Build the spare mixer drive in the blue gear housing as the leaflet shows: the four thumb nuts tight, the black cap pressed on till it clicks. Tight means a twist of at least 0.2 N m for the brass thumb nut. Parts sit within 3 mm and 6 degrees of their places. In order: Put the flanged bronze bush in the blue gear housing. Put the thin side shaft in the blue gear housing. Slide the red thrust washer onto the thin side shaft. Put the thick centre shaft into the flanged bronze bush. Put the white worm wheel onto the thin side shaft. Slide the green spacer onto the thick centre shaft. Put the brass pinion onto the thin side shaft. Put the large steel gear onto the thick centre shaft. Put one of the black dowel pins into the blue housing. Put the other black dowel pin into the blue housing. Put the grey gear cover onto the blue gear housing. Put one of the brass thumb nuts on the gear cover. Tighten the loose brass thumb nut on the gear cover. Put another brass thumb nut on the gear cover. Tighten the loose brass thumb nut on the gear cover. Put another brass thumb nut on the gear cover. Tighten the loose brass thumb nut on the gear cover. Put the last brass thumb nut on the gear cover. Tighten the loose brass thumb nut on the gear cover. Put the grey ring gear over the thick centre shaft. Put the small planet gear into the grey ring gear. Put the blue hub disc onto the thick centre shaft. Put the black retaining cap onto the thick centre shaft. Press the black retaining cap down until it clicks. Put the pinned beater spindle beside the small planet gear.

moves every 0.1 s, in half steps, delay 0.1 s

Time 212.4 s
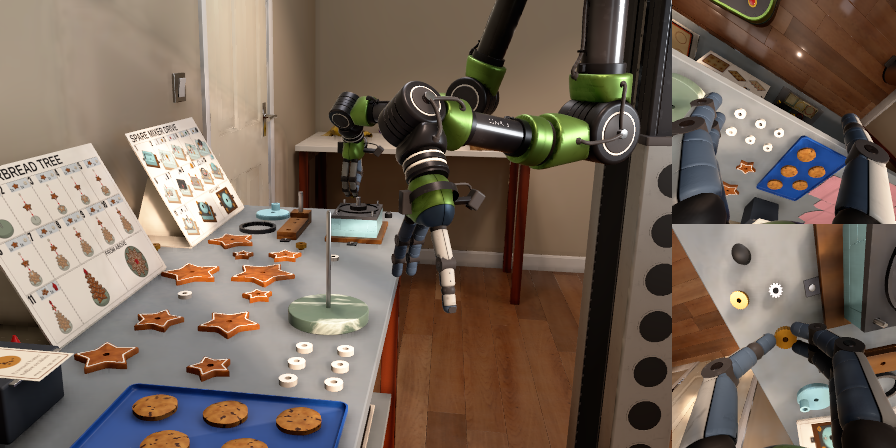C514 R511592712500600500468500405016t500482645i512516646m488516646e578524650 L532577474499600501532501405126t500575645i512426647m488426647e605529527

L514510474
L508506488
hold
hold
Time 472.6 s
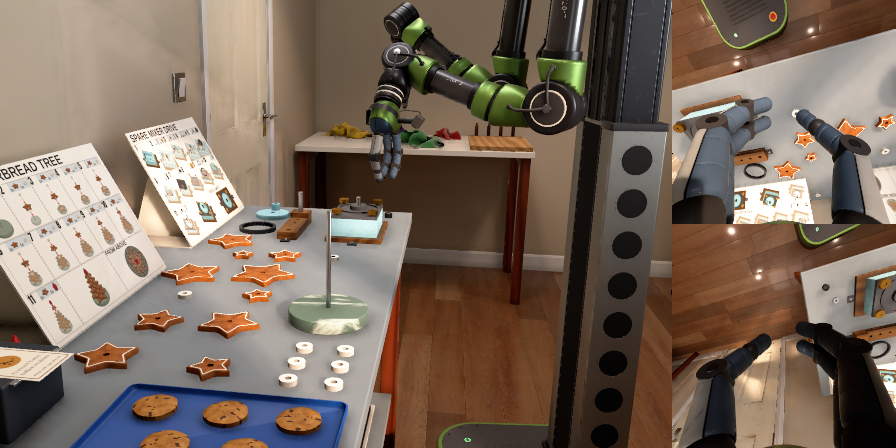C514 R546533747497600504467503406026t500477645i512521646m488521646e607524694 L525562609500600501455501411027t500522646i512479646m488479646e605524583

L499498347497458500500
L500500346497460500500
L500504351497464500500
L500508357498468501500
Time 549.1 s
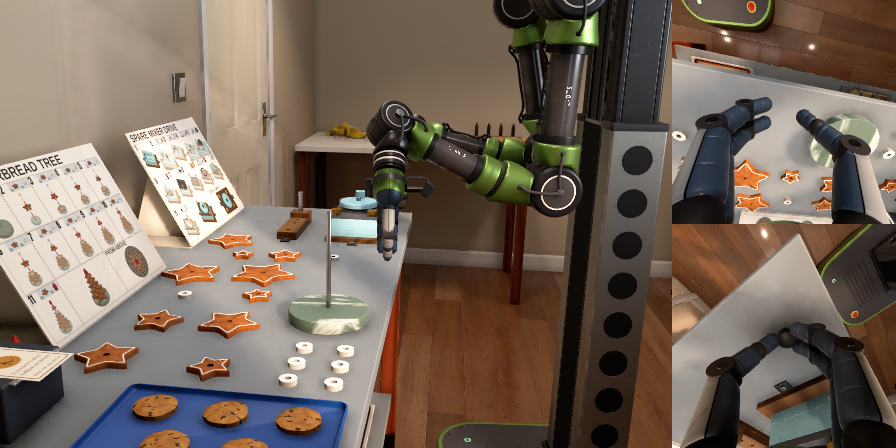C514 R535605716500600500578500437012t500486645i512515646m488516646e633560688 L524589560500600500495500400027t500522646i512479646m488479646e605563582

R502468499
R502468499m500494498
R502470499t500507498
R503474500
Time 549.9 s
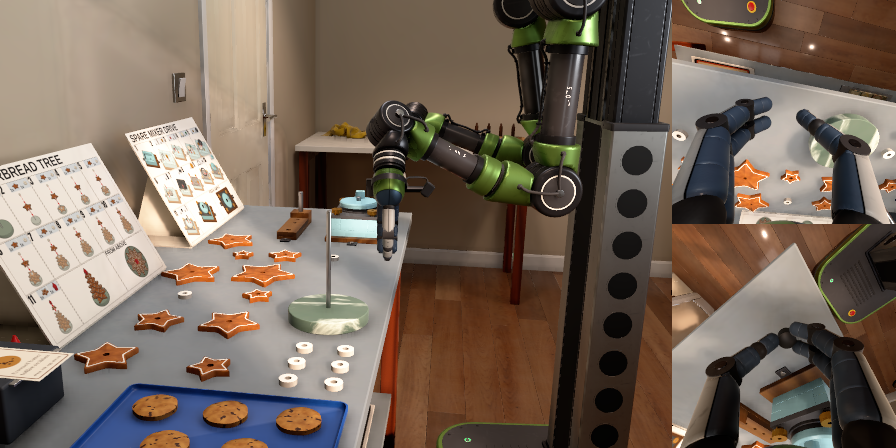C514 R535597716500600500578500437012t500486645i512515646m488516646e632561688 L524589560500600500495500400027t500522646i512479646m488479646e605563582

hold
hold
R502488499
R500474494
R495452486
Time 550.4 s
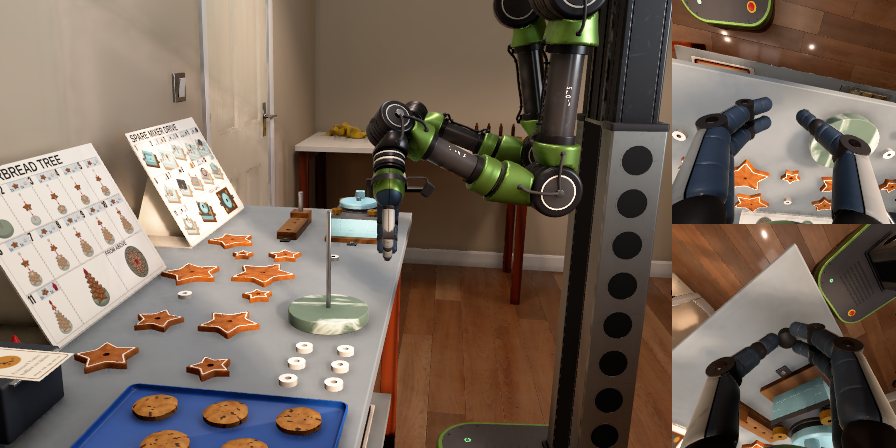C514 R535596716500600500578500437012t500486645i512514646m488516646e631561688 L524589560500600500495500400027t500522646i512479646m488479646e605563582

R488436474
R476422452
R465418430
R454424405
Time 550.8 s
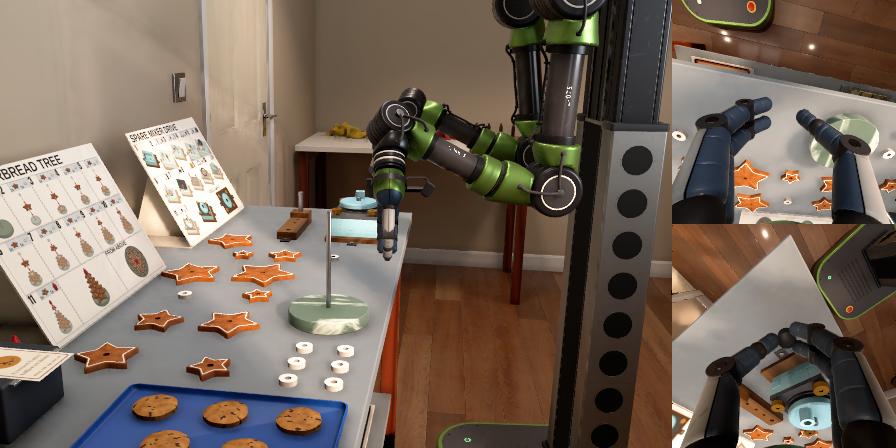C514 R532586711499600500578500437012t500486645i512514646m488516646e628562690 L524589560500600500495500400027t500522646i512479646m488479646e605563582

R444434387
R439450375
R435466371
R439482375
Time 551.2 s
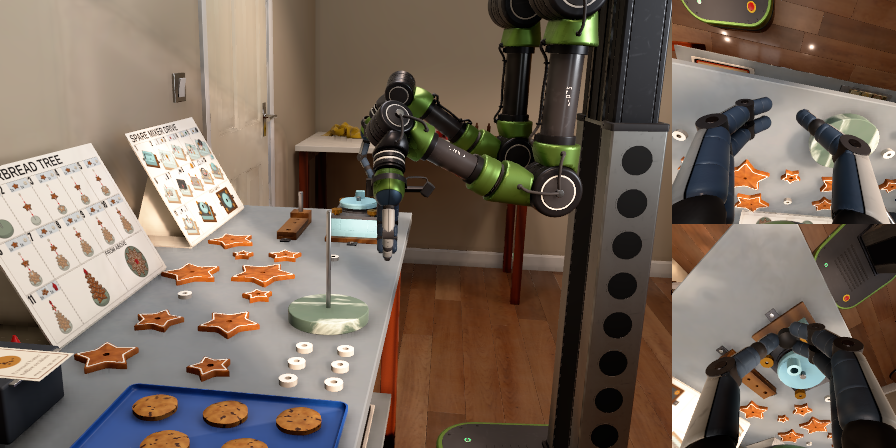C514 R523576693500600500578501437012t500486645i512514646m488516646e613563693 L524589560500600500495500400027t500522646i512479646m488479646e605563582

R444498387
R456518411
R470530436
R484534463
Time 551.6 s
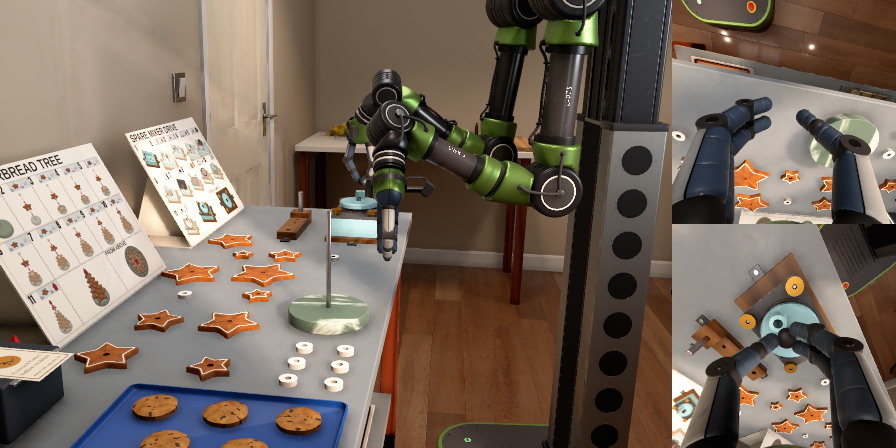C514 R515576677500600500578500437012t500486645i512514646m488516646e600563689 L524589560500600500495500400027t500522646i512479646m488479646e606563582

R494532484
R499522496
R503514500
hold
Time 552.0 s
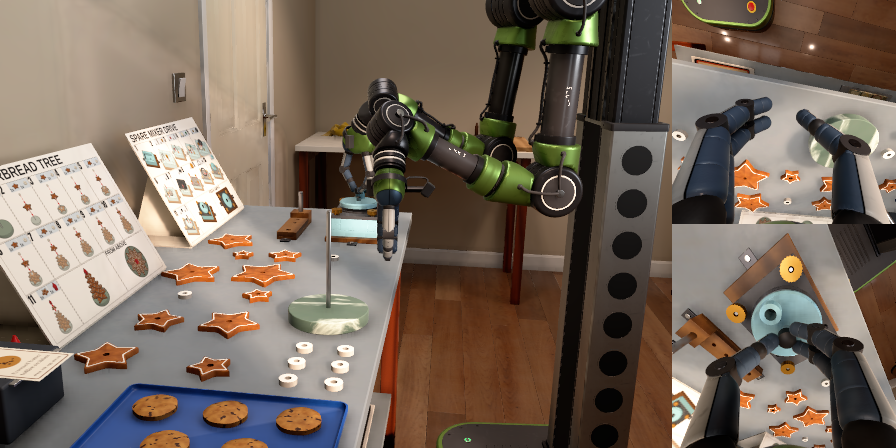C514 R513581672500600500578500437012t500486645i512514646m488516646e599563688 L524589560500600500495500400027t500522646i512479646m488479646e606563582

hold
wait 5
R502502499
R502506499
R502508499
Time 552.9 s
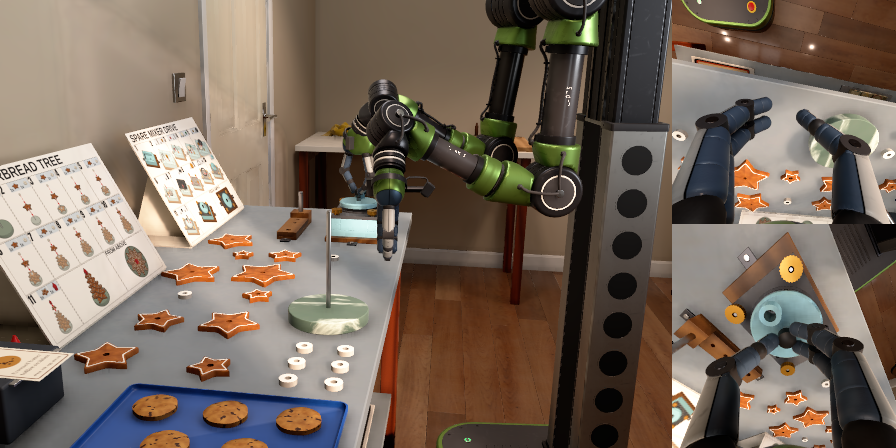C514 R513582672500600500578500437012t500486645i512514646m488516646e600563689 L524589560500600500495500400027t500522646i512479646m488479646e606563582

R501508502
R501506502
R501506502
hold
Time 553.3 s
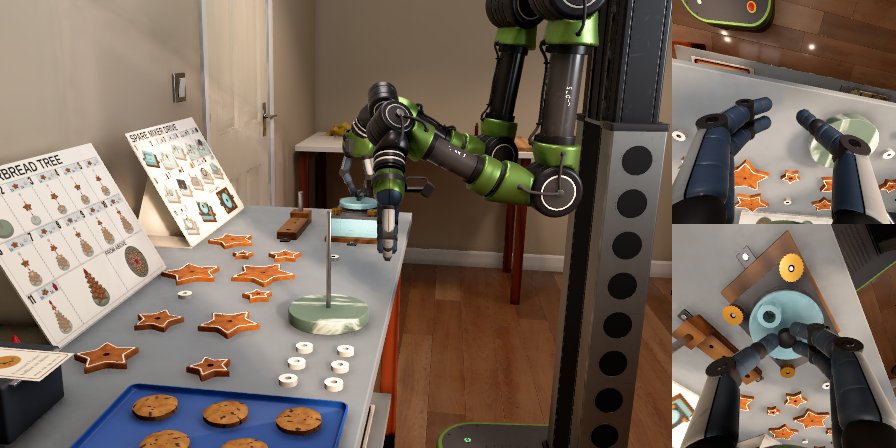C514 R513583672500600500578500437012t500486645i512514646m488516646e600563689 L524589560500600500495500400027t500522646i512479646m488479646e606563582

hold
R503500500
hold
hold
R503502500
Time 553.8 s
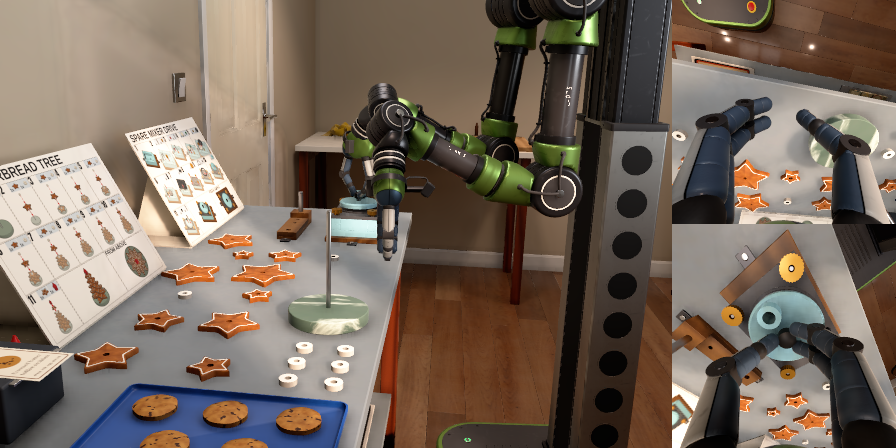C514 R513584672500600500578500437012t500486645i512514646m488516646e601563689 L524589560500600500495500400027t500522646i512479646m488479646e606563582

Ri500492497
R501504502
R501504502
hold
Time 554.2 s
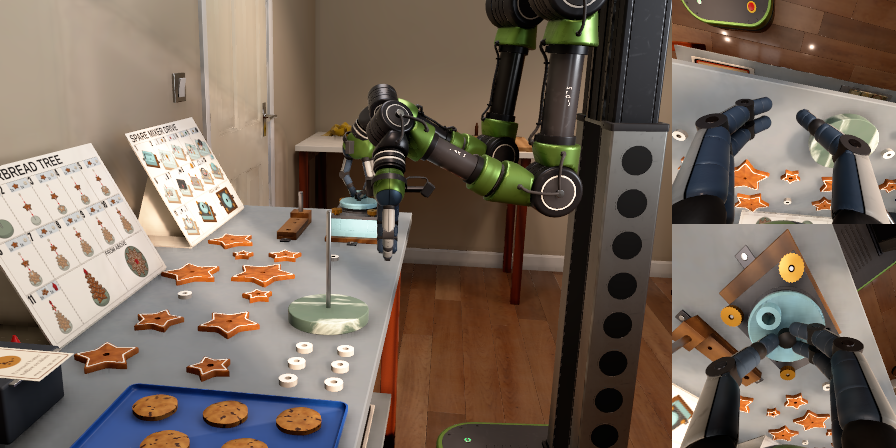C514 R513585672500600500578500437012t500486645i512514646m488516646e601563689 L524589560500600500495500400027t500522646i512479646m488479646e606563582

R503502500
hold
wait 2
Rt500503499i500496499m500497499
Rt500501500i500500501m500500501
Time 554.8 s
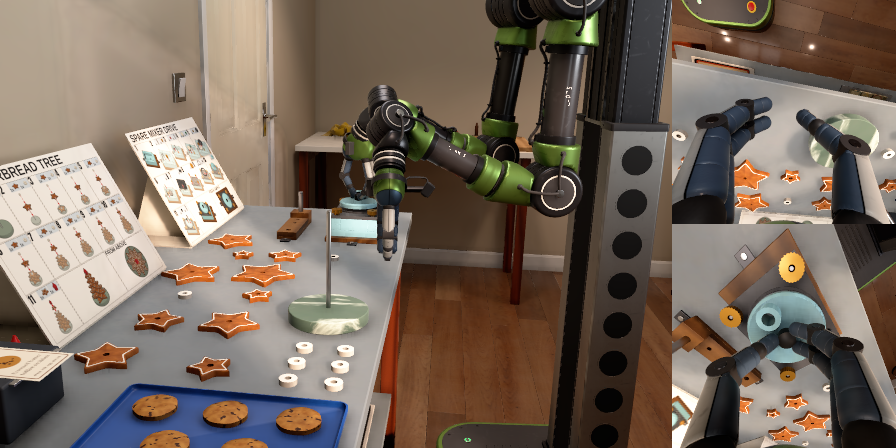C514 R513585672500600500578500437012t500486645i512514646m488516646e601563689 L524589560500600500495500400027t500522646i512479646m488479646e606563582

Rt500499500i500502500m500502500
Rt500497500i500503500m500503500
Ri500502499
hold
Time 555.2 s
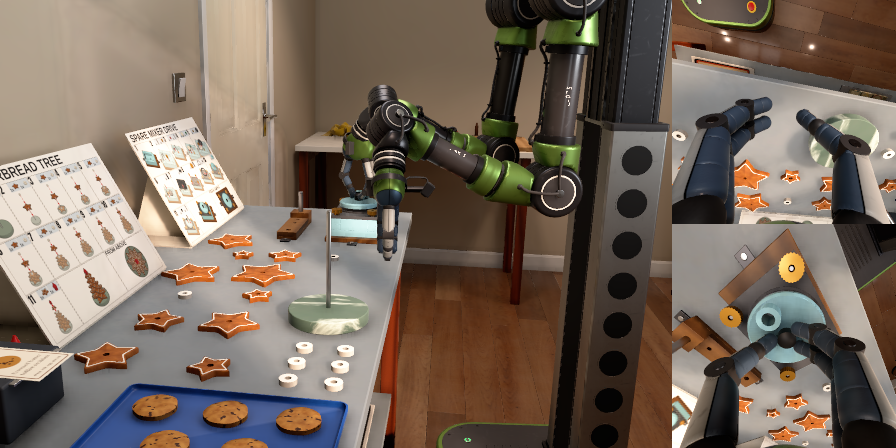C514 R513585672500600500578500437017t500484645i512517647m488518646e601563689 L524589560500600500495500400027t500522646i512479646m488479646e606563582

Rt500498500i500501500m500499500
Rt500498500m500499500
R500496500
R502494499i500501500
R502488499
R503482497
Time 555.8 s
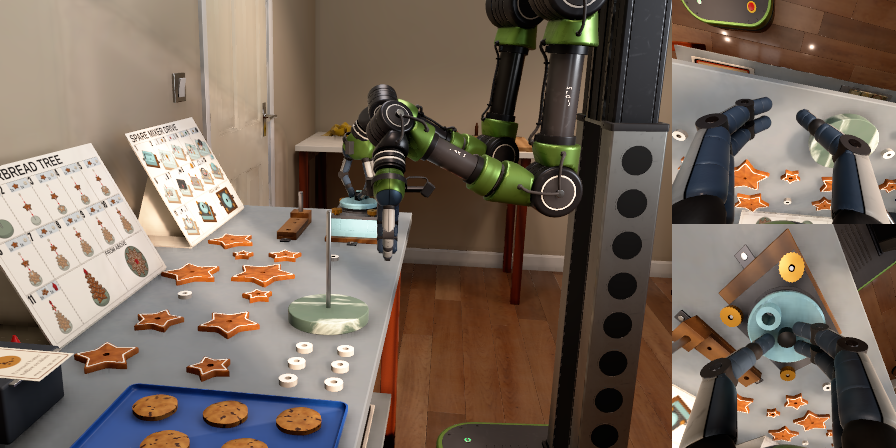C514 R513585672500600500578500437020t500481645i512518646m488518646e601563689 L524589560500600500495500400027t500522646i512479646m488479646e606563582

R503478497
R505480496
R504484499m500501500
hold
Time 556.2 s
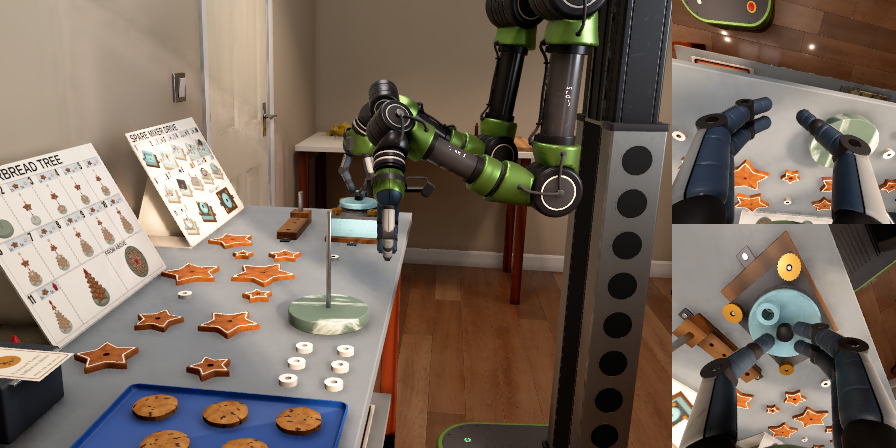C514 R513582672500600500578500437020t500481645i512518646m488518646e600563689 L524589560500600500495500400027t500522646i512479646m488479646e606563582

hold
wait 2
Rt500505500i500495500m500496500
hold
Rt500505500m500496500
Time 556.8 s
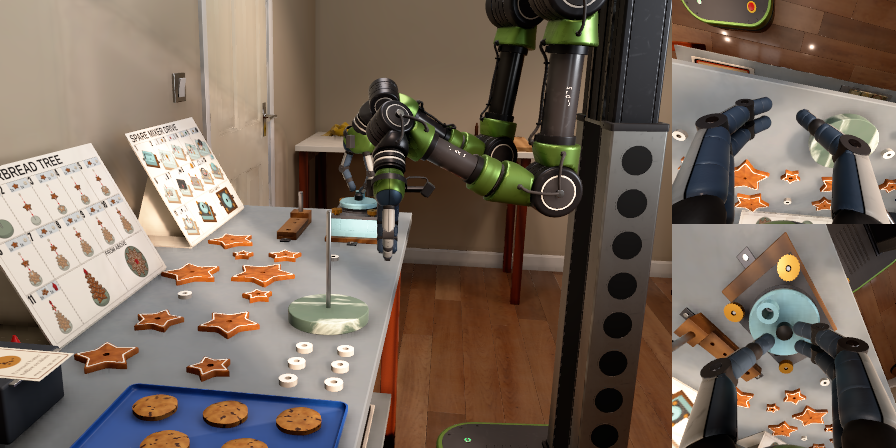C514 R513581672500600500578500437019t500482645i512518646m488518646e600563688 L524589560500600500495500400027t500522646i512479646m488479646e606563582

Rt500505500i500495500m500495500
Rt500505500i500495500
Rt500505500i500495500m500495500
Rt500505500i500495500m500495500
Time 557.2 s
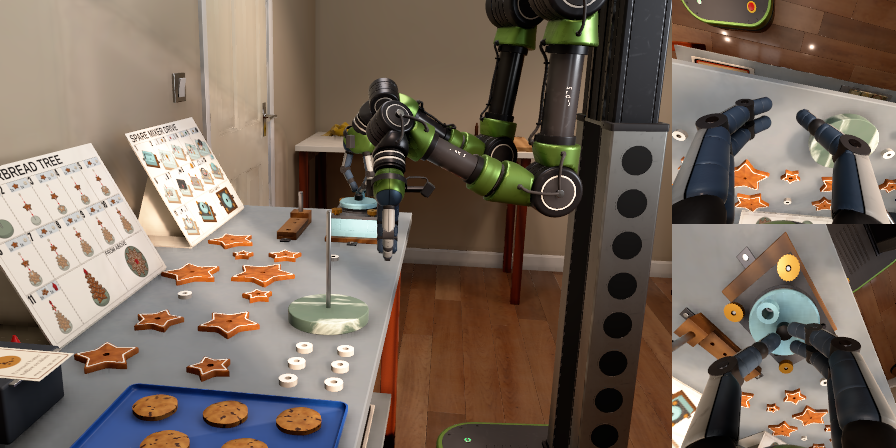C514 R513581672500600500578500437006t500488645i512512647m488513646e600563688 L524589560500600500495500400027t500522646i512479646m488479646e606563582

Rt500505500i500495500m500495500
R503502500i500495500m500495500
R503504500t500501500i500499500m500499500
R503508500t500506497i500495498m500496498
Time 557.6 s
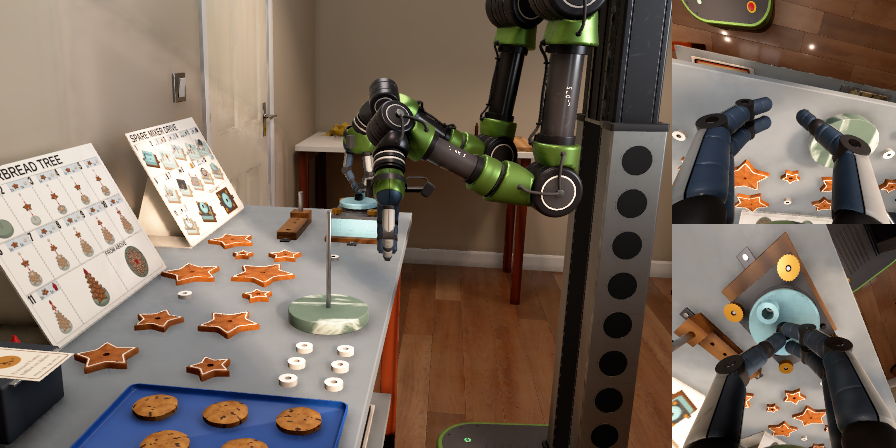C514 R513581672500600500578500437000t500494646i512506647m488507647e600563688 L524589560500600500495500400027t500522646i512479646m488479646e606563582

R502510499t500513493i500490495m500491495
R502512499t500516492i500487494m500488495
R503516500t500511495i500492496m500493497
R504516499t500506498i500497499m500498500
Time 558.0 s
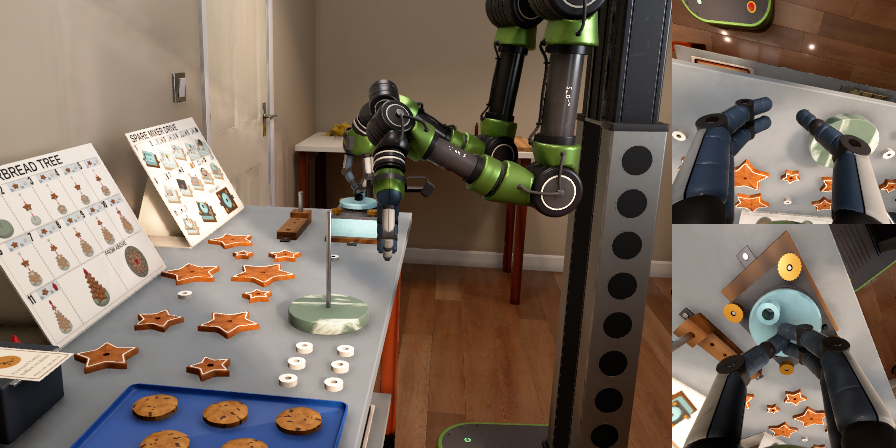C514 R513582672499600500578501437000t500497644i512503645m488503645e600563689 L524589560500600500495500400027t500522646i512479646m488479646e606563582

R506516498t500503499i500499499m500499500
Ri500499499m500499500
Ri500498499
hold
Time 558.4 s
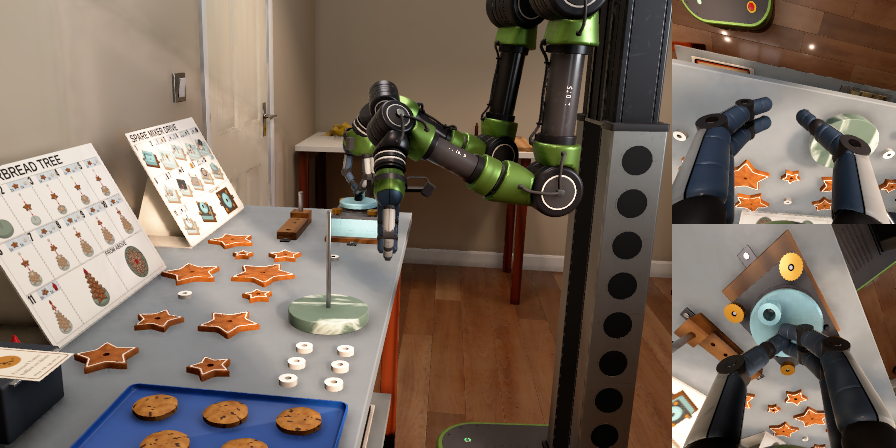C514 R513582672499600500578501437000t500496644i512504645m488504646e600563689 L524589560500600500495500400027t500522646i512479646m488479646e606563582

hold
R506508498t500502500i500499500m500501500
R506502498t500493501i500507501m500507501
R506496498t500484502i500515501m500515501
R504492499t500482502i500517501m500516501
R503488500t500487501i500514501
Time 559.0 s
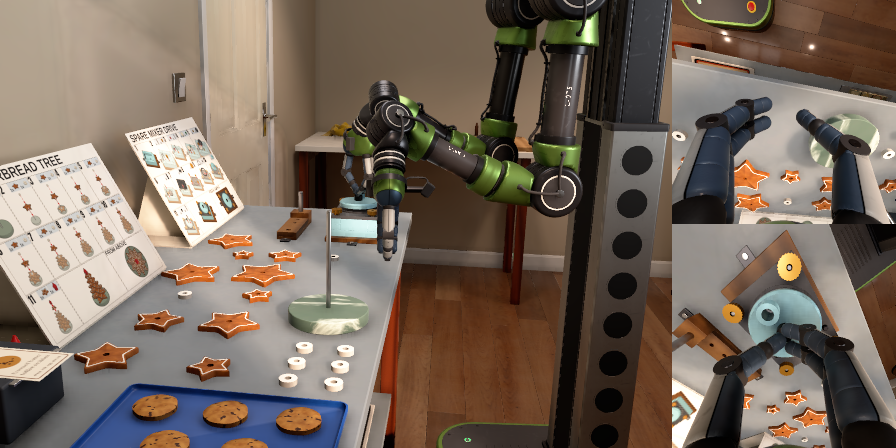C514 R513583672500600500578500437002t500490645i512509646m488510646e600563689 L524589560500600500495500400027t500522646i512479646m488479646e605563582

R503488500i500507500
hold
hold
hold
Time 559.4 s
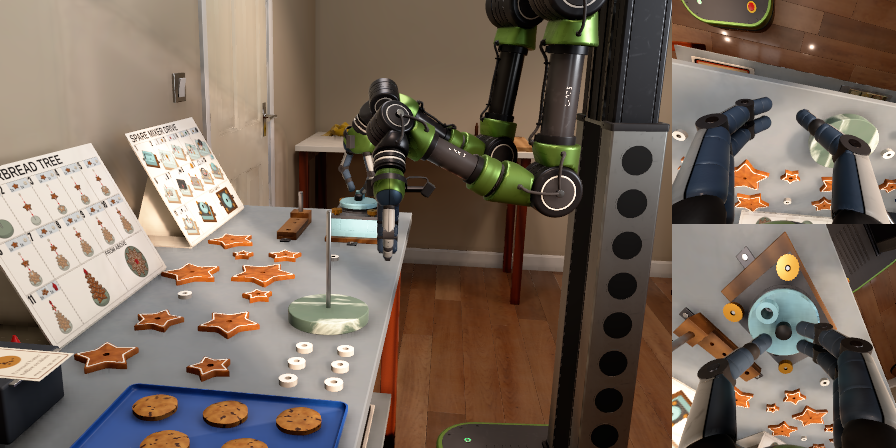C514 R513581671500600500578500437027t500478646i512522646m488521647e600563688 L524589560500600500495500400027t500522646i512479646m488479646e606563582

R501500502
R501504502
R501508502
R501514502
R500520503
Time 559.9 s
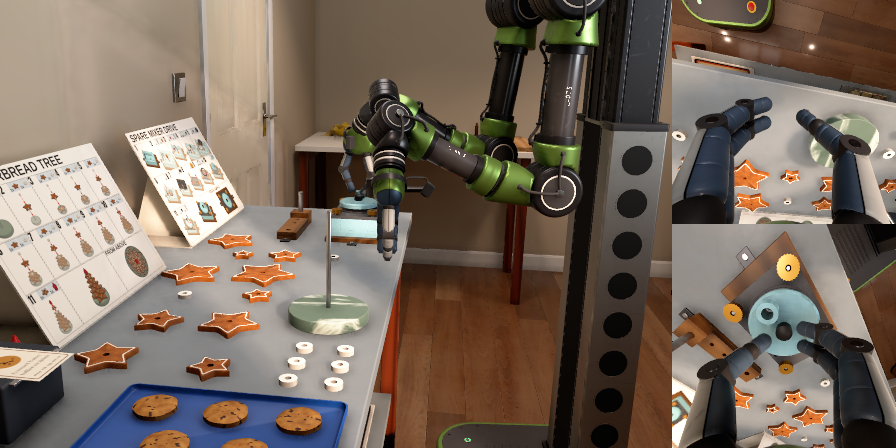C514 R513582672500600500578500437027t500477646i512522646m488522647e600563689 L524589560500600500495500400027t500522646i512479646m488479646e606563582

R500520503
R500518503
hold
hold
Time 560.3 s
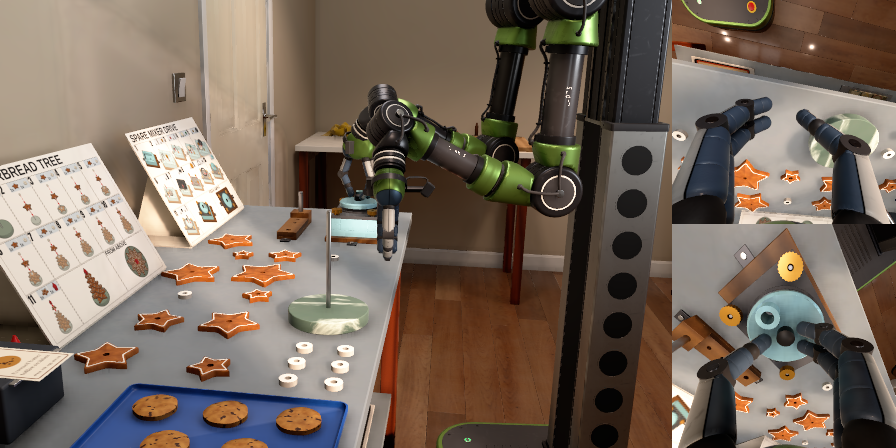C514 R513585672500600500578500437027t500477646i512522646m488522647e601563689 L524589560500600500495500400027t500522646i512479646m488479646e606563582

hold
hold
Rt500505500i500497500m500496500
Rt500506500i500496500m500495500
Rt500506500i500496500m500495500
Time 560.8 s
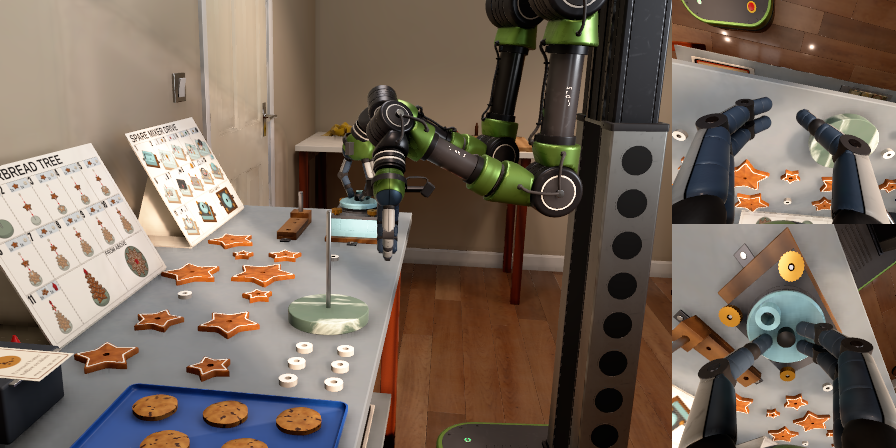C514 R513585672500600500578500437023t500480646i512521646m488520647e601563689 L524589560500600500495500400027t500522646i512479646m488479646e606563582

Rt500506500i500496500m500495500
Rt500506500i500496500m500495500
Rt500501500i500496501m500495500
Ri500496500m500499499
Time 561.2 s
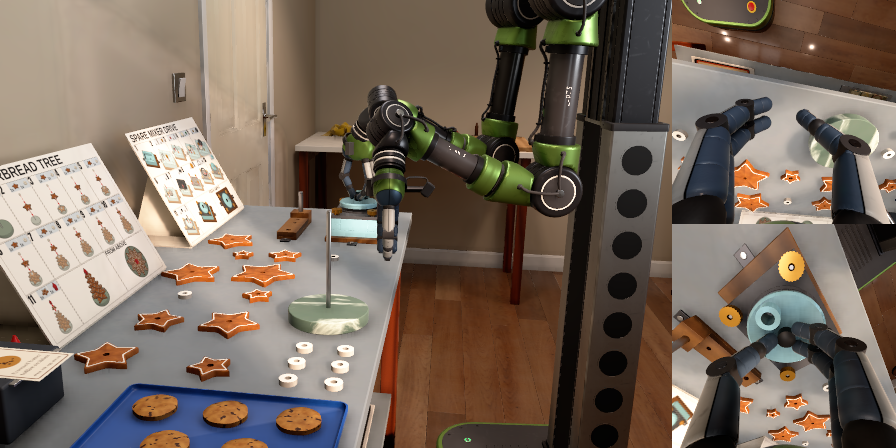C514 R513585672500600500578500437014t500485646i512516647m488515647e601563689 L524589560500600500495500400027t500522646i512479646m488479646e606563582

Rt500504499i500499500m500497499
Rt500509497i500498498m500495498
Rt500512495i500495497m500492497
Rt500510496i500495498
hold
R504496499
R503494500m500493498
R503492500t500510496i500494498m500492497
Rt500511496m500491497
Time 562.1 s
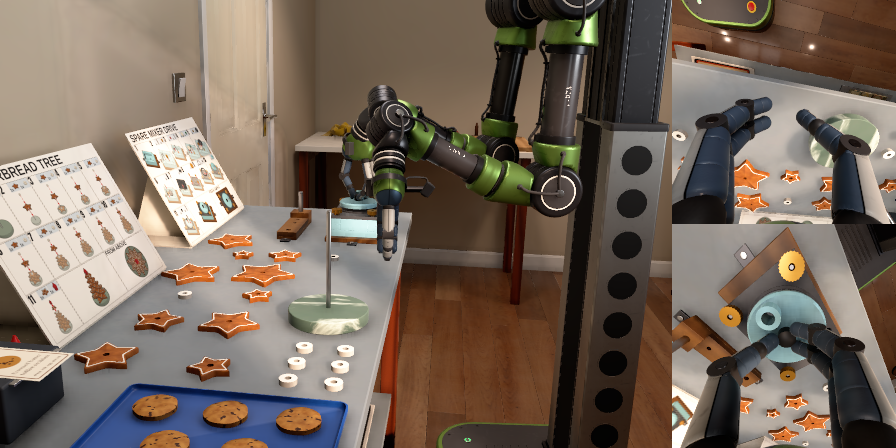C514 R512585672500600500578500437012t500486646i512515646m488515647e601563689 L524589560500600500495500400027t500522646i512479646m488479646e606563582

Rt500512495i500493497m500490496
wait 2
Rt500506498i500496499m500495499
Rt500500501i500501500m500500501
Rt500498500i500502500m500502500
Rt500498499i500503500m500503499
Rt500497499i500504500m500504499
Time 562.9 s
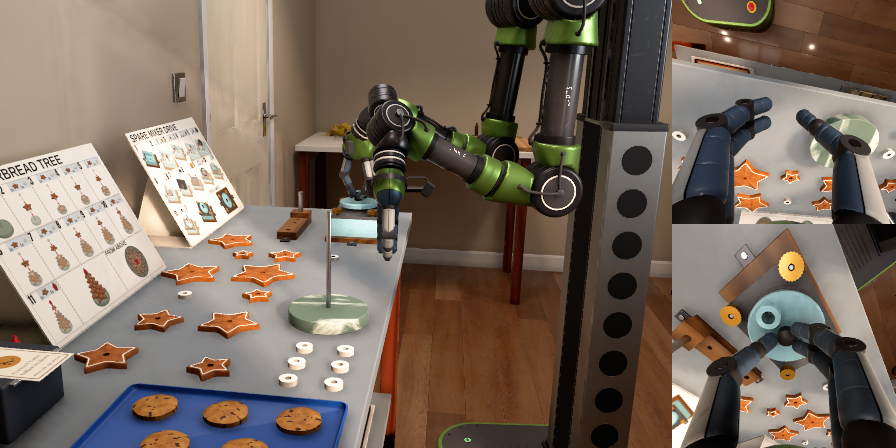C514 R513585672500600500578500437015t500484646i512516646m488516647e601563689 L524589560500600500495500400027t500522646i512479646m488479646e606563582

Ri500502500m500503500
Rt500496500
Rt500498500
R503498500
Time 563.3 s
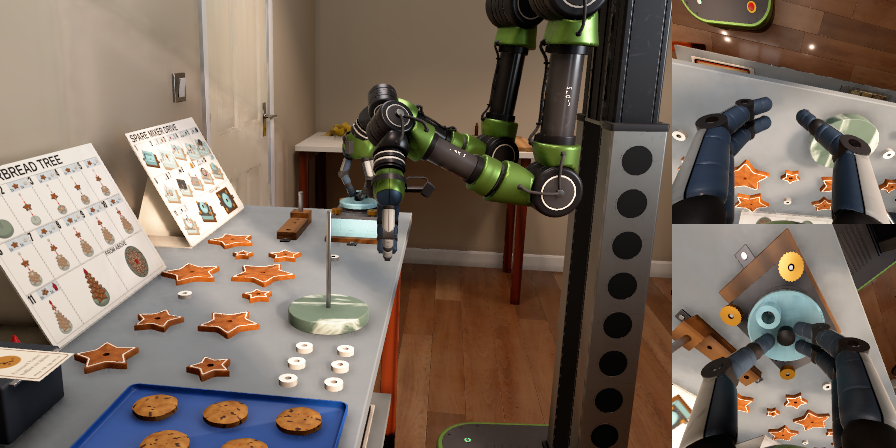C514 R513585672500600500578500437021t500480646i512519646m488519647e601563689 L524589560500600500495500400027t500522646i512479646m488479646e606563582

R503494500
R503486500
R502478499
R502472499
R503470500
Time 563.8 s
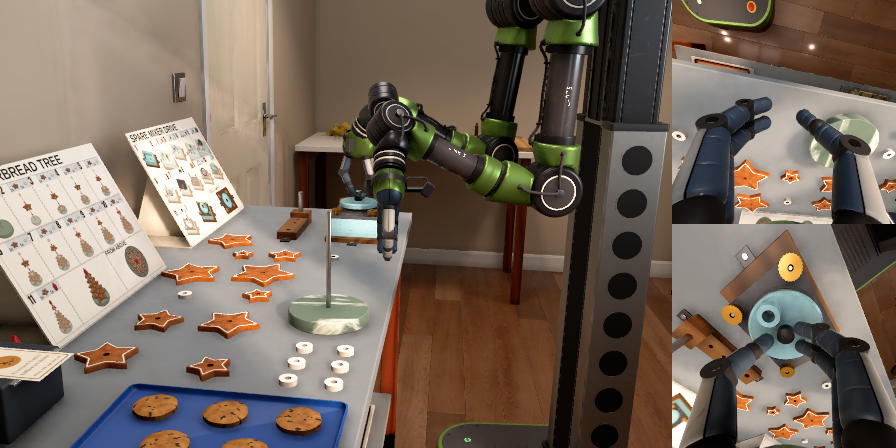C514 R513583672500600500578500437022t500480646i512519646m488519647e600563689 L524589560500600500495500400027t500522646i512479646m488479646e606563582

R501474502
R501480502
hold
hold
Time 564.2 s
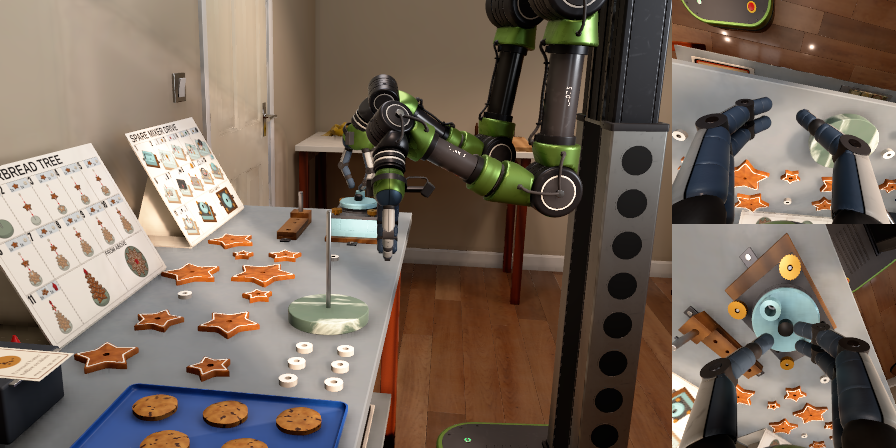C514 R513579672500600500578500437022t500480646i512519646m488519647e598562688 L524589560500600500495500400027t500522646i512479646m488479646e606563582

hold
hold
R494492505t500498500i500502501m500502500
R484486512
R466484525i500502500
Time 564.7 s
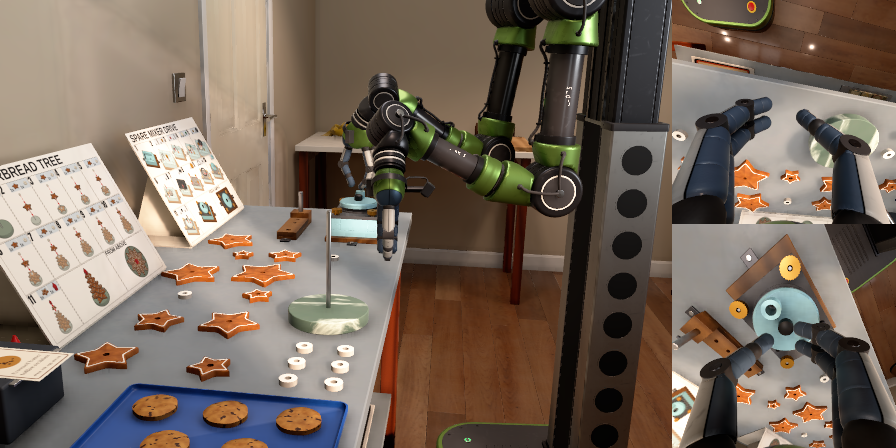C514 R512578672500600500578500437023t500480646i512519646m488520647e598562688 L524589560500600500495500400027t500522646i512479646m488479646e606563582

R448484535
R426488549
R409490561
R395494571
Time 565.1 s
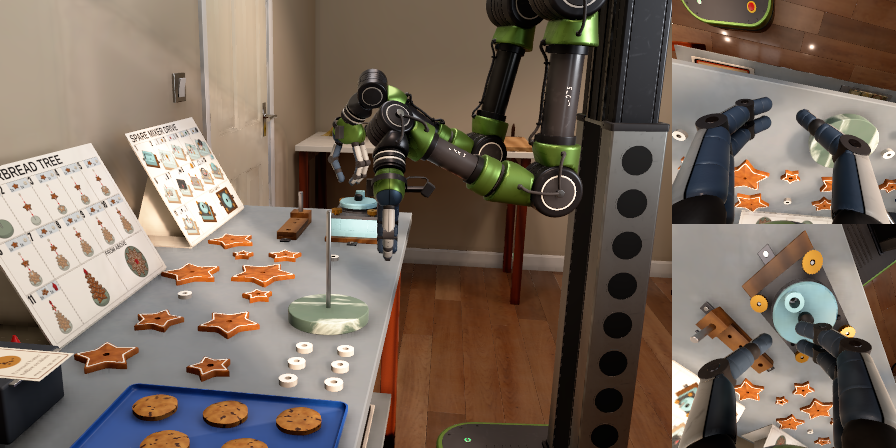C514 R506576676500600500578500437026t500478646i512521647m488521647e591561687 L524589560500600500495500400027t500522646i512479646m488479646e606563582

R389498576
R392502574
R399508567
R418514555
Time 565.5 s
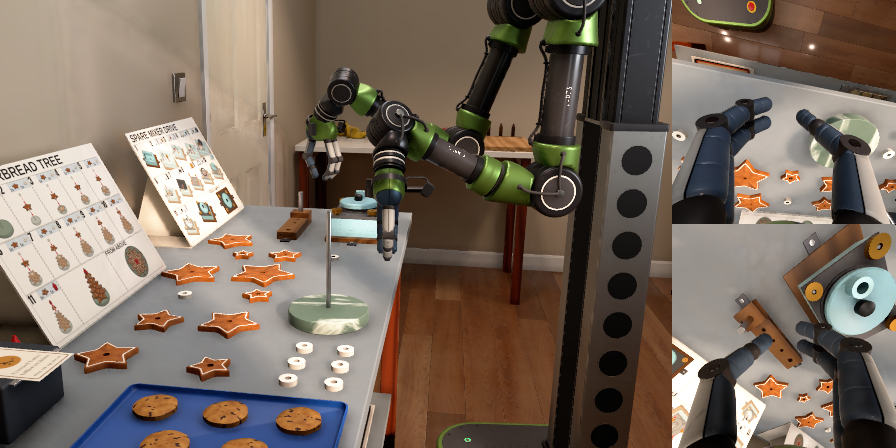C514 R489575687501600500578499437026t500478646i512521646m488521647e578557688 L524589560500600500495500400027t500522646i512479646m488479646e606563582

R441520541
R464522526
R484522512
R495518504
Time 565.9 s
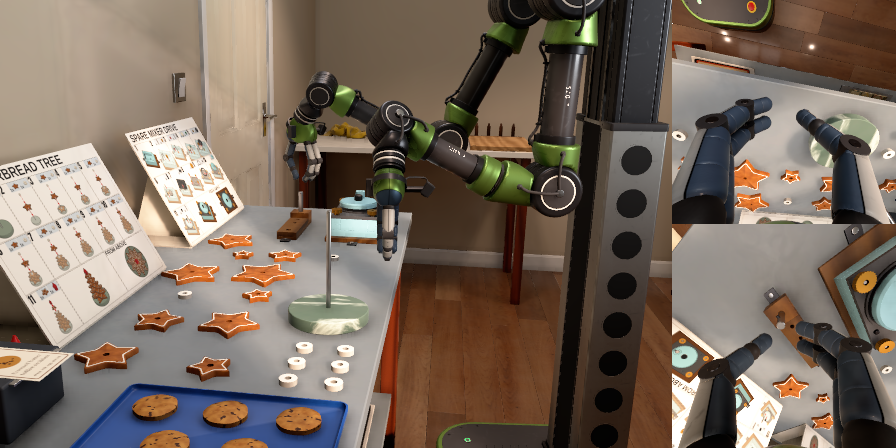C514 R475578696500600500578499437026t500478646i512521646m488521647e569554690 L524589560500600500495500400027t500522646i512479646m488479646e606563582

R501512502
hold
hold
hold
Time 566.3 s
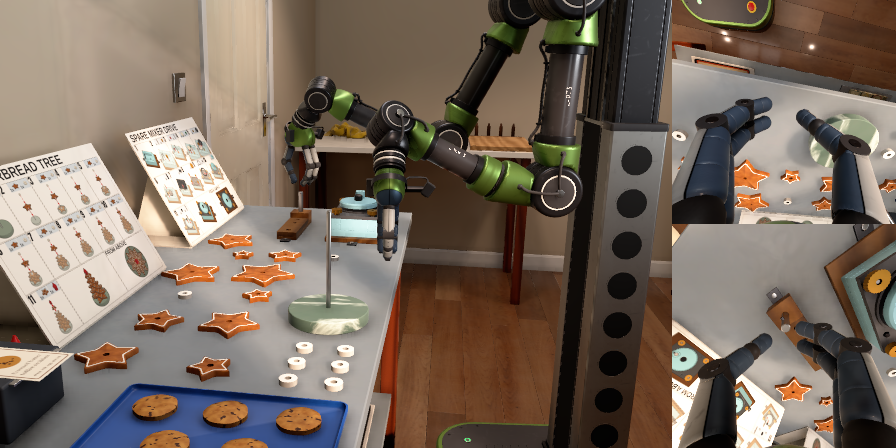C514 R475581696500600500578500437026t500478646i512521646m488521647e570554690 L524589560500600500495500400027t500522646i512479646m488479646e606563582

hold
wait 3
R502508499
R500520500
R501534502
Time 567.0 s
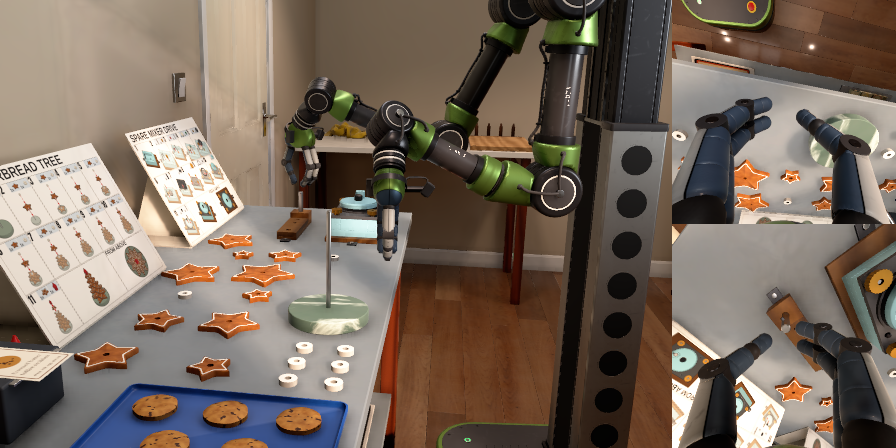C514 R474582696500600500578500437026t500478646i512521646m488521647e570554690 L524589560500600500495500400027t500522646i512479646m488479646e606563582

R503540500
R503538500
R503530500500500500500
R501518502
